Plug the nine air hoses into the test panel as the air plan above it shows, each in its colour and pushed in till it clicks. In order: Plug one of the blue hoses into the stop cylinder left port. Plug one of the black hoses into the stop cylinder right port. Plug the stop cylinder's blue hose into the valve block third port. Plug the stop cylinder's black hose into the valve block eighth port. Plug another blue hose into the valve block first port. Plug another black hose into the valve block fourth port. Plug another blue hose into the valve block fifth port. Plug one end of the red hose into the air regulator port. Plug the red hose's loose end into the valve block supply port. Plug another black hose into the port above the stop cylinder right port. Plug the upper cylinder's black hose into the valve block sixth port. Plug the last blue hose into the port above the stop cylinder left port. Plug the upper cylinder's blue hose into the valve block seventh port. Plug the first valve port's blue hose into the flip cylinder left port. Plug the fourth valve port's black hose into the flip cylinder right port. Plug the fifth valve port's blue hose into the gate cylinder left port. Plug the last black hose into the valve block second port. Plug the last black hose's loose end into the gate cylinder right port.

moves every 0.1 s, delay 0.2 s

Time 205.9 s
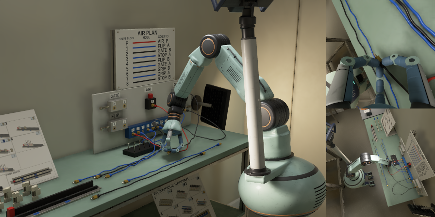C513 R510660719487585449522553582009t500488629i512505632m488504632e557540712

R478469532517512505500t500502500
R475478542518514505500i486495489m513497491
R475486547516516505500
R478483546515517506500
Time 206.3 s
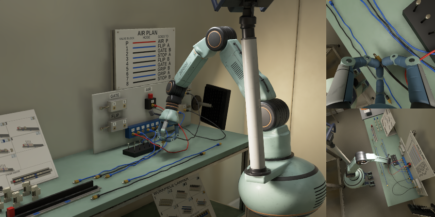C513 R503648728477592469529537588009t500489629i512505632m488505632e563531705

R483473542516517508500
R490460530515516510500t500501501
R496450521515516511500
R501445514514515512500
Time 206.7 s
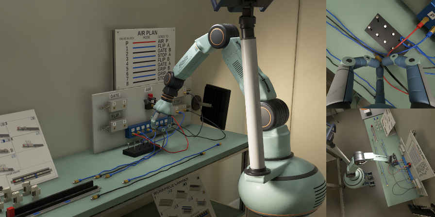C513 R493640748464593497548521586008t500489629i512505632m488505632e565528703

R504443511513514513500
R509446515511515513500i485495488m514498491
R513452522510516513500
R519463531509518513500
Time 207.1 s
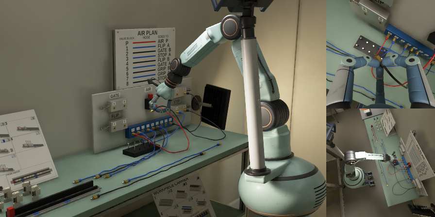C513 R493616756451583525563514576008t500489629i512505632m488505632e578518691

R524474540508520513500i485496488
R527488546507520510500
R529500549505519509500t500500501
R528512550504518508500
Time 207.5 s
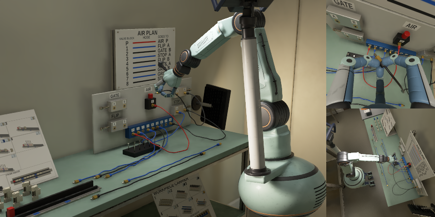C513 R500599770446568549578519560008t500489629i512505632m489505632e586514685

R527523550503518508500
R522536544501515508500m514498490
R516546537500513508500i484496487
R509554529499511507500
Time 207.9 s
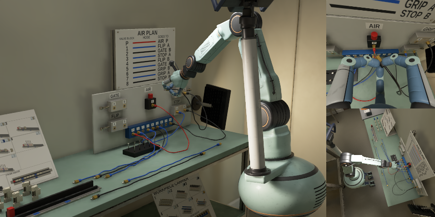C513 R512601791454558567589527538008t500489630i512505632m489505632e583516692

R503559522498509506500t500500502
R499561516497507506500m515498490
R497560512497506506500t500499502
R496558511497505507500
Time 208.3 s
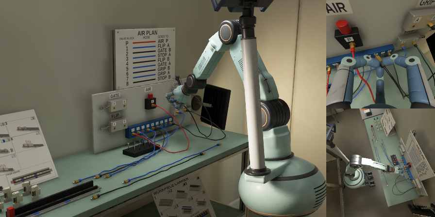C513 R516622804459555573590538523008t500489630i512505632m489505632e574526708

R494554511498504507500
R492546511499503506500
R489537510500502505500
R489522509501501505500t500501500
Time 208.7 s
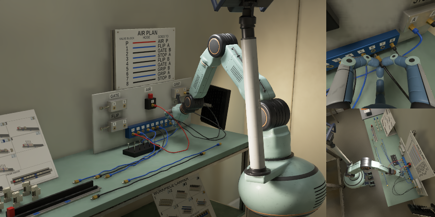C513 R514647810459553574587548514009t500488631i512505632m489505632e565542722

R491511507502500504500
hold
hold
R500500500
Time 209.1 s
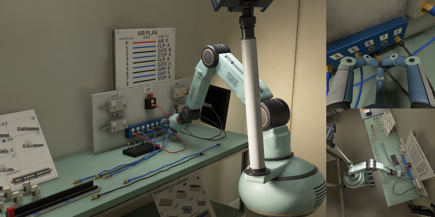C513 R510657814457550575583554513009t500488631i512505632m489505632e560552728

hold
hold
R498499500501503502500
R497497500502506505500m514498491
R496497500503506505500t500500501
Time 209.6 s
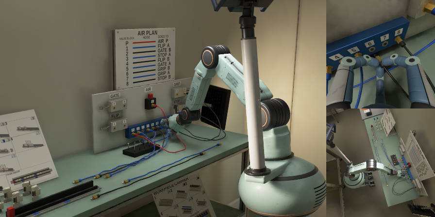C513 R509657815456549576583554513009t500488631i512505632m489505632e560553729

R496498501503505504500
R494499504
R494500505
R495500504
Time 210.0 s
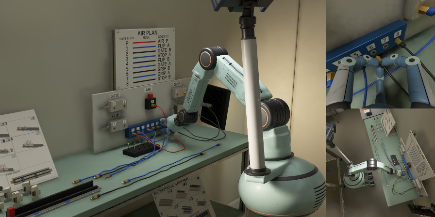C513 R507656815459543581580559509009t500488631i512505632m489505632e558554728

R496499502
R496499502t500502499
R496499502i485496488
R496499501m514498491
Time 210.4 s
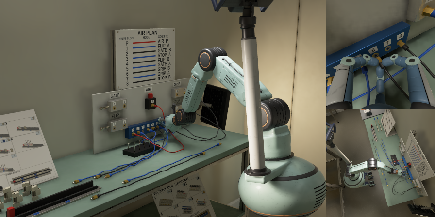C513 R506656816460543581580559509010t500487632i511506631m489505631e557556728

R495498501
R496498502
R497499502500500500500m514498492
Ri485495489
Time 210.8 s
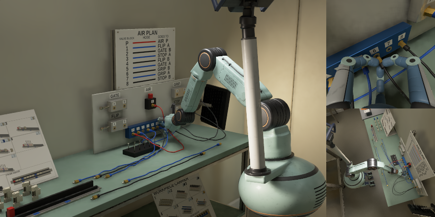C513 R505656816460543581580559508010t500488632i512506631m489506631e556556728

hold
R497499502t500503498i482493486m516497490
R496499503t500508495i478490480m521494484
R494498504t500508494i477490479m522493483
R492499506
